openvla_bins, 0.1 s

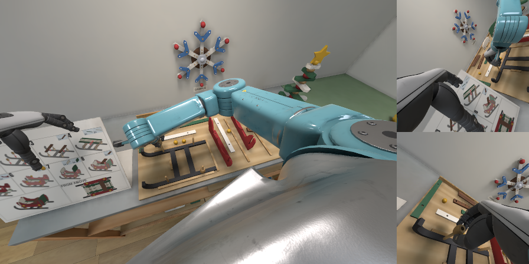R -168 42 575, 0 61 79, 3 -79 61, 17, tips 16 30 124, 24 63 125, 6 61 124. L -374 35 348, 1 61 79, -18 78 -60, 96, tips 15 12 123, 21 -106 124, 4 -106 125. Base. Head -35 52. Camera 591, 0 -62 -79

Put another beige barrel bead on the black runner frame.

128 129 129 128 127 129 5 128 128 128 128 128 128 128 127 127 128 128 128 128 128 128 255 128 128 128 128 128 128 128 128 128 128 128 128 128 128
